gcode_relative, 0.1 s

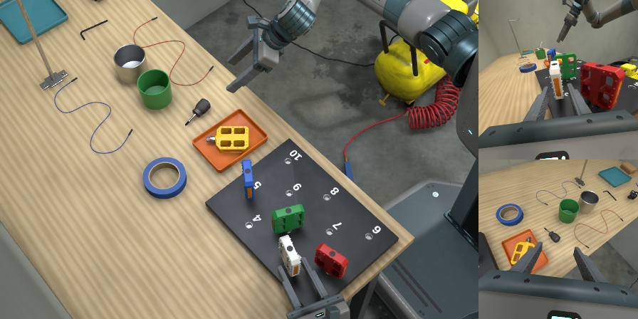R 473 -568 142, 51 -35 -79, -57 -82 -1, 82. L 639 -64 65, -22 -94 -26, -97 22 0, 47. Camera 1017 392 1501, -26 -46 -85, -84 55 -4

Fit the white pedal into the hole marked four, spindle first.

T2 G91 G1 X-1.3 Y-6.0 Z-1.6
